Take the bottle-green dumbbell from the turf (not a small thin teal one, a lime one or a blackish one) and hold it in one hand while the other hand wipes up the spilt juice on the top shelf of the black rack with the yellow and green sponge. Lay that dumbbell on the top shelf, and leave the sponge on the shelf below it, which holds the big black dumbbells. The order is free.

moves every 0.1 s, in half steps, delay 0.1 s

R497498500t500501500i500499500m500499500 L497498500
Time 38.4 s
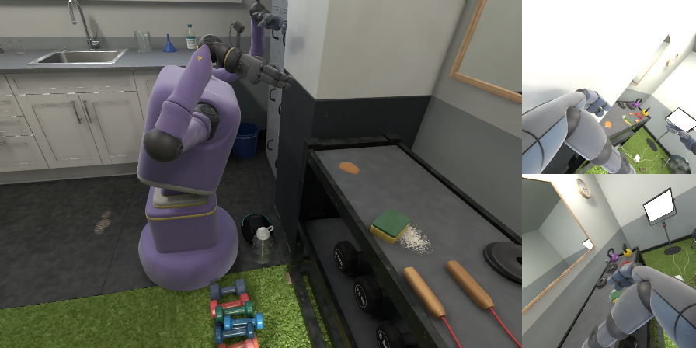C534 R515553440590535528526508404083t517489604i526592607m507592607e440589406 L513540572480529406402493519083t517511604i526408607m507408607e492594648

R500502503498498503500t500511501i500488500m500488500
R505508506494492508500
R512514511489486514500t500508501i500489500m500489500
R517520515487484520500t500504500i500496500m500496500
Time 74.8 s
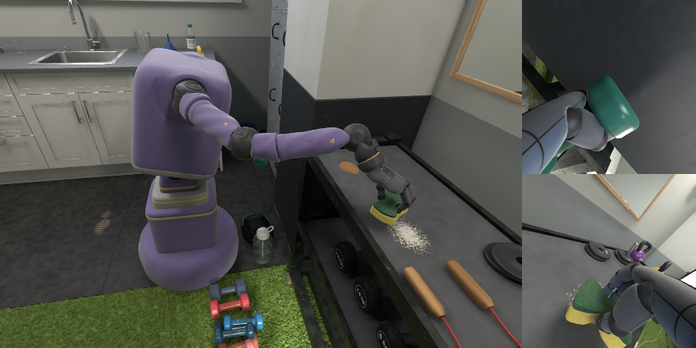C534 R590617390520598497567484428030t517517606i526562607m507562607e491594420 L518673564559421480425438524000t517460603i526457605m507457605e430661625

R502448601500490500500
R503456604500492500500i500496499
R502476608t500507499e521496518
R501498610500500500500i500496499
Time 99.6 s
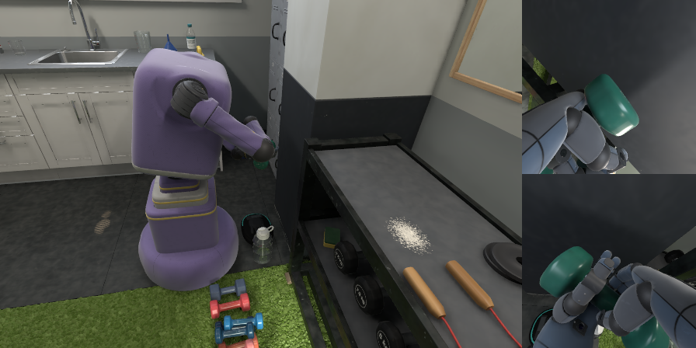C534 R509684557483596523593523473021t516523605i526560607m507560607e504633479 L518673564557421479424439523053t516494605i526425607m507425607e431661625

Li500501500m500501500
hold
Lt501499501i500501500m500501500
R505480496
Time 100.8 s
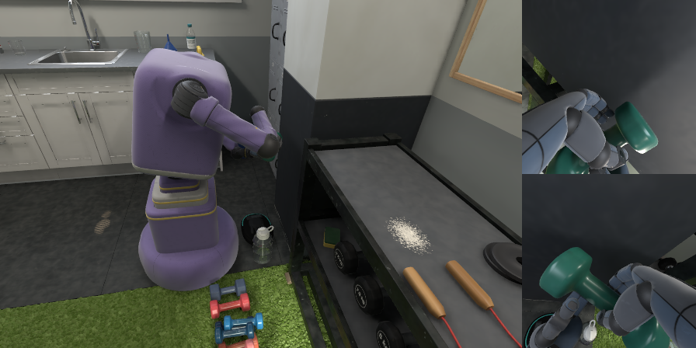C534 R518669552483596522594522474022t516523605i526560607m507560607e508626474 L518673564557421479424439523051t517492605i526426607m507426607e431661625

R516416447500492497500e516454445
R514412438500490497500e512452437
R513412435498488496500e507452433
R515412436499488494500e500450433
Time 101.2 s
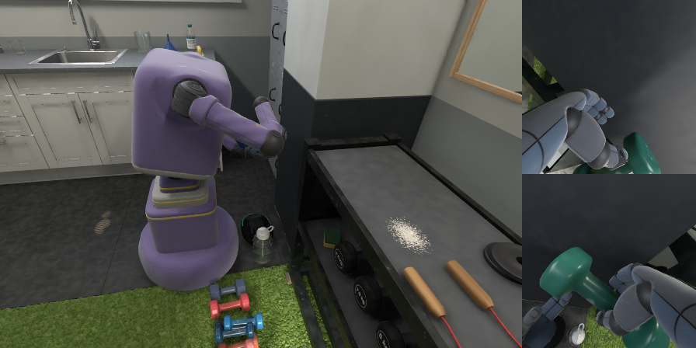C534 R522653541483597520596521480022t516524605i526560607m507560607e511617464 L518673564557421479424439523051t517492605i526426607m507426607e431661625

R515412436499488494500e495448432
R518412436499488494500e491448431
R518414436499488494500e485452432
R520416435499488494500e480450433
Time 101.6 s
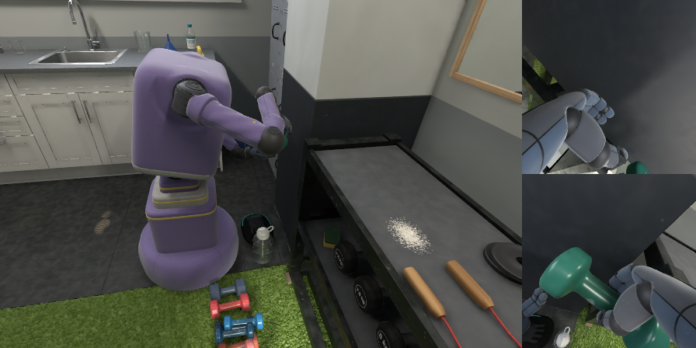C534 R525638527485597517598517489022t515524605i526560607m507560607e510607449 L518673564557421479424439523051t517492605i526426607m507426607e431661625

R521416434499488494500e474450431
R523416432499488494500e467454431
R524418433500488493500e462458437
R527420433499488492500e459462438
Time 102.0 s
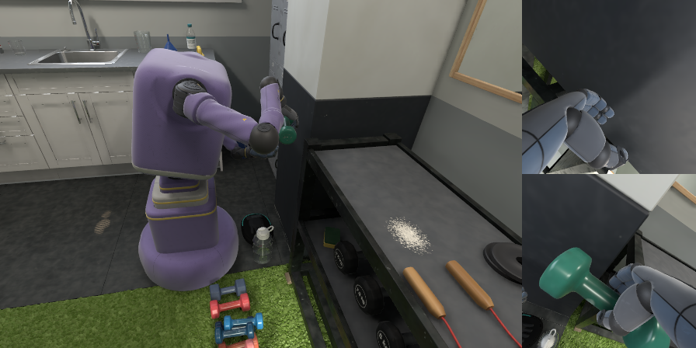C534 R530623512487598515599513499022t515523605i526560607m507560607e504598434 L518673564557421479424439523051t517492605i526426607m507426607e431661625

R531422431500488490500e458466446
R534426431500490490500e457472451
R536428427498490489500e456476455
R539434430500490487500e459482462
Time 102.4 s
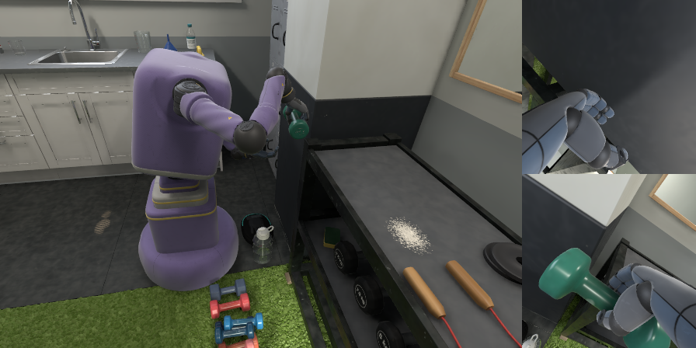C534 R537611497492599513599507508022t515523605i526560607m507560607e494591422 L518673564557421479424439523051t517492605i526426607m507426607e431661625

R545440429501490486500e459490465
R552452429499492484500e463492470
R558460428500496483500
R561470434500498480500
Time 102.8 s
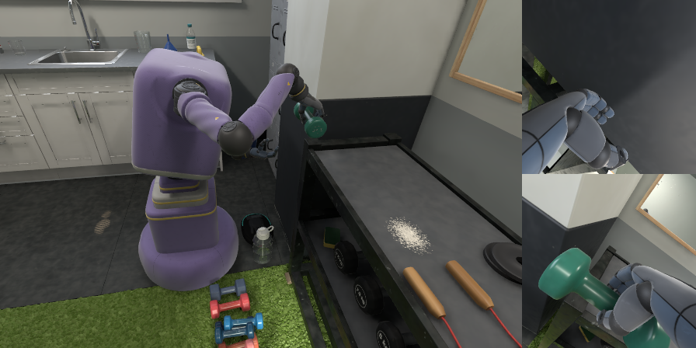C534 R548602481502599512599497514022t515523605i526560607m507560607e485588415 L518673564557421479424439523051t517492605i526426607m507426607e431661625

R565482439500500480500
R567492443498504479500
R569500447499508477500
R570508449499512477500
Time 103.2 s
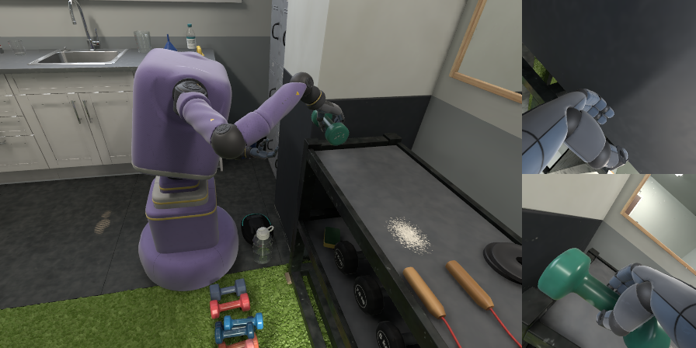C534 R563603467516598511598483513022t515523605i526560607m507560607e480588412 L518673564557421479424439523051t517492605i526426607m507426607e431661625

R570512452499514477500
R569512457498516476500
R568514458498518476500
R568512458498522476500
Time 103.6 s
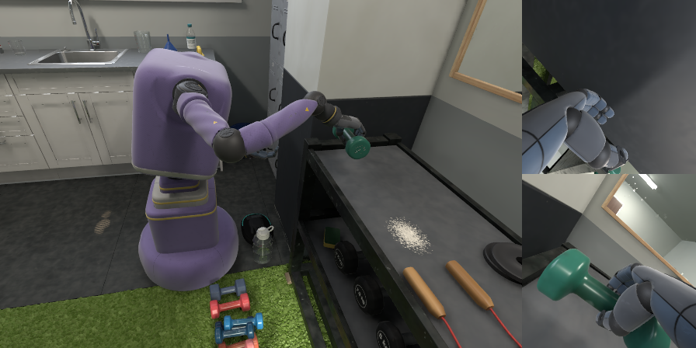C534 R580609456532594507595468503022t515522605i526559607m507559607e481592412 L518673564557421479424439523051t517492605i526426607m507426607e431661625

R569510457496524475500e531520523
R560508462495522479500e528520523
R544508470496520482500e528518523
R526510485498514486500e520518517
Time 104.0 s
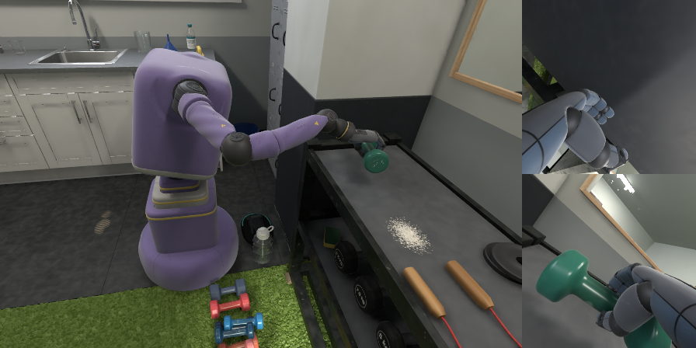C534 R596616445546589497588454489022t515521606i526558607m507558607e486596416 L518673564557421479424439523051t517492605i526426607m507426607e431661625

R511514496e512516511
R500518503e507514508
R495516504e505510506
R493504502e504506505
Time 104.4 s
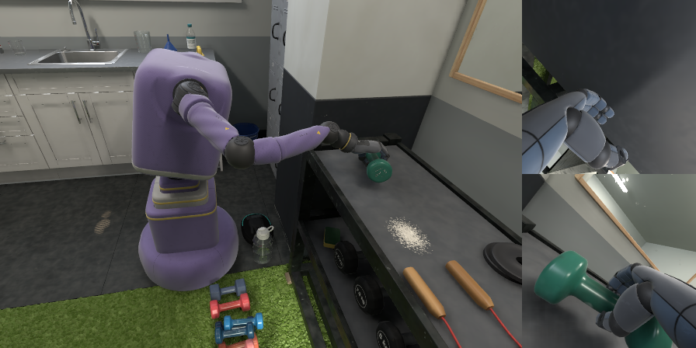C534 R599623443549587494586450485022t515521606i526558607m507558607e488600418 L518673564557421479424439523051t517492605i526426607m507426607e431661625

R493490502e505502504
Re508496503
hold
hold
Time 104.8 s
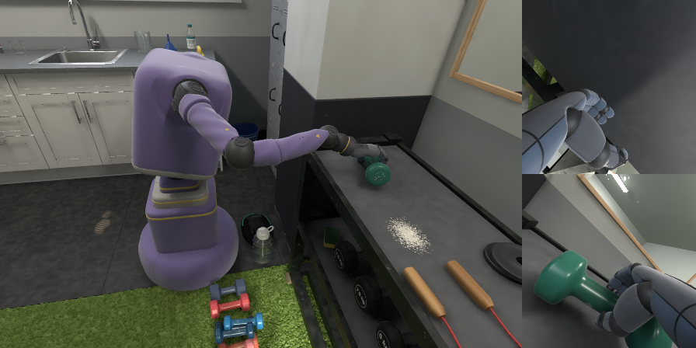C534 R599626443549587494585450485022t515521606i526557607m507557607e488601418 L518673564557421479424439523051t517492605i526426607m507426607e431661625

hold
hold
hold
R492478504
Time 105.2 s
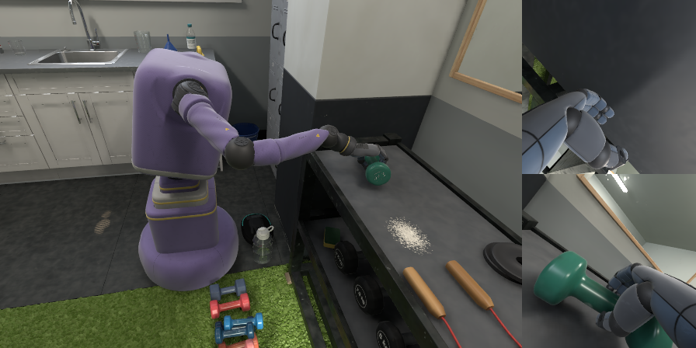C534 R599625443549587494585450485021t515521606i526557607m507557607e488601418 L518673564557421479424439523051t517492605i526426607m507426607e431661625

hold
R494478505
hold
hold
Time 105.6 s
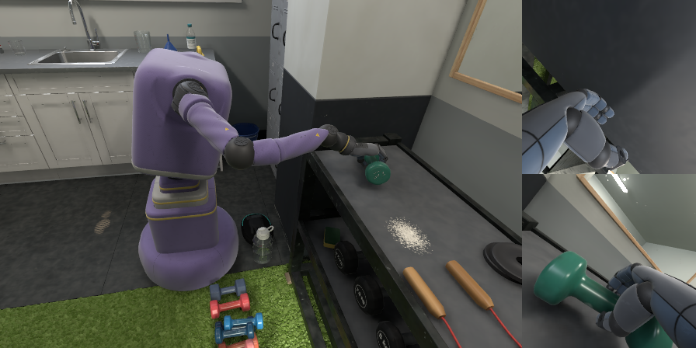C534 R599625444550587494585450485021t515521606i526557607m507557607e488601418 L518673564557421479424439523051t517492605i526426607m507426607e431661625

hold
R494484501508500499500
R493488500514500498500
R494492498517502497500
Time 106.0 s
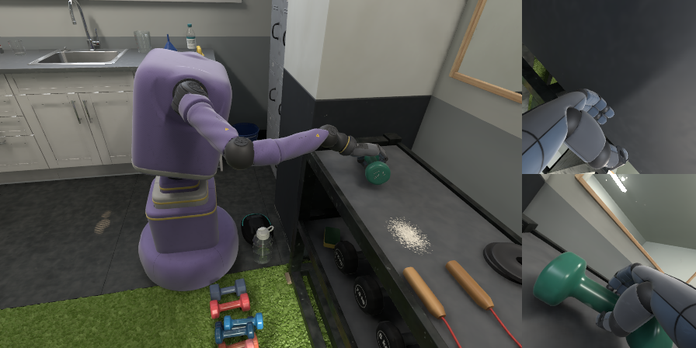C534 R599626444550587497585451483021t514521606i526557607m507557607e488601418 L518673564557421479424439523051t517492605i526426607m507426607e431661625

R494490501518502496500
R493490502512500497500
R493492502
R494490501
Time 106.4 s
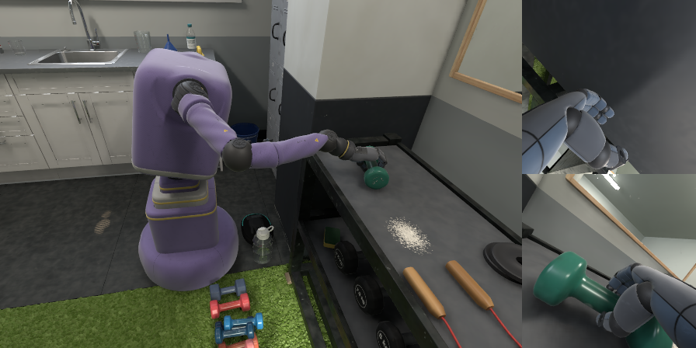C534 R599628444551586505584451478021t514521606i526557607m507557607e486602417 L518673564557421479424439523051t517492605i526426607m507426607e431661625

R494492501
R493492502
R493496502
R496500502
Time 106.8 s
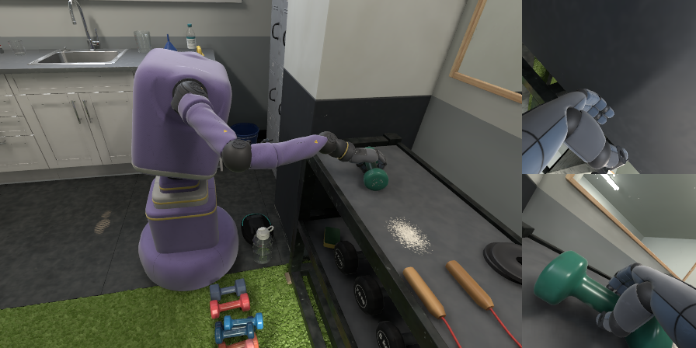C534 R599629444552585505584450478021t514521605i526557607m507557607e486603417 L518673564557421479424439523051t517492605i526426607m507426607e431661625

R496504502
R494486501
R496484502
hold
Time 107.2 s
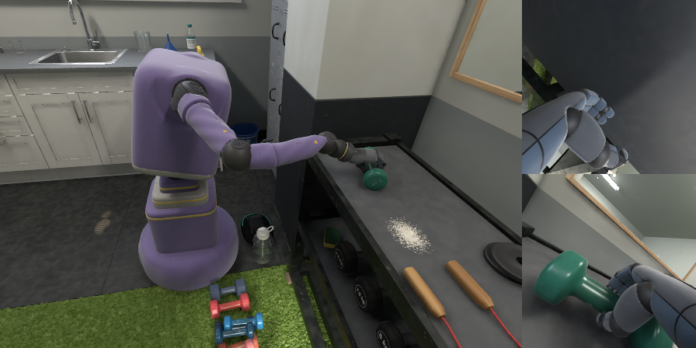C534 R599629444551586505584451478020t514521605i526557606m507557606e486603417 L518673564557421479424439523051t517492605i526426607m507426607e431661625

hold
hold
hold
R493484502
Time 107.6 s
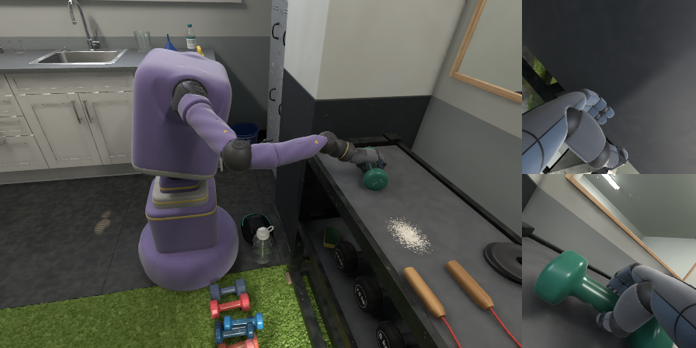C534 R599629444551586505584451478020t514521605i526557606m507557606e486603417 L518673564557421479424439523051t517492605i526426607m507426607e431661625

hold
hold
hold
hold
